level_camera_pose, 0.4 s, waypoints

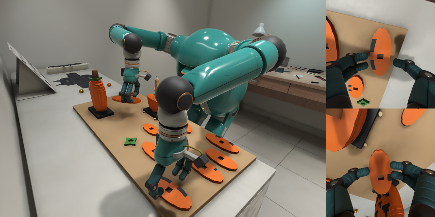R -133 311 717, -8 100 2, -27 0 -96, 42, tips 0 -31 130, 12 26 131, -12 29 131. L 22 360 312, -1 100 -1, -67 -1 -74, 51, tips 0 35 132, 12 -33 132, -12 -34 133. Base. Camera 1206, 1 44 90, 100 -1 0
R467578429492600502473500404042t500500500i500500500m500500500 L505590328499600499433499426051t500500500i500500500m500500500 B500500500

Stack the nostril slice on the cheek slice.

R469568430493600497536500407027t500512495i500491496m500489496 L506590328499600500433499426052t500500499
